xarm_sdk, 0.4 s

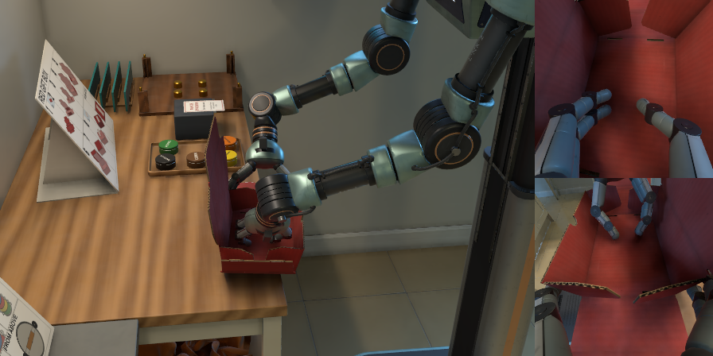R 437 -95 36, 8 77 -63, 100 -10 0, 126, tips 0 -89 137, 12 97 132, -12 89 137. L 458 29 23, 8 -60 -79, -99 3 -13, 33, tips 0 26 146, 12 -25 147, -12 -25 147. Base. Camera 554 1179 834, -8 -86 -50, -100 10 0
right.set_servo_cartesian([437.0, -94.7, 35.7, -179.8, -50.9, 84.1])
right.set_gripper_position(850)
right.move_thumb(0.0, -88.5, 136.7)
right.move_index(11.5, 97.0, 132.4)
right.move_middle(-11.5, 88.6, 136.8)
left.set_servo_cartesian([458.4, 29.4, 22.9, -171.0, -36.5, -97.2])
left.set_gripper_position(225)
left.move_thumb(0.0, 25.8, 145.8)
left.move_index(11.5, -24.7, 147.1)
left.move_middle(-11.5, -24.7, 146.8)
base.move(0.0, 0.0, 0.0)

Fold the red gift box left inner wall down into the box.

right.set_servo_cartesian([438.4, -92.9, 36.5, -180.2, -50.8, 85.0])
right.move_thumb(0.0, -84.3, 138.5)
right.move_index(11.5, 92.0, 134.4)
right.move_middle(-11.5, 85.5, 138.6)
left.set_servo_cartesian([457.0, 30.4, 11.9, -170.3, -36.0, -97.4])
left.set_gripper_position(239)
left.move_thumb(0.0, 27.7, 147.5)
left.move_index(11.5, -24.6, 147.1)
left.move_middle(-11.5, -25.7, 146.8)
base.move(0.0, -0.2, 0.0)
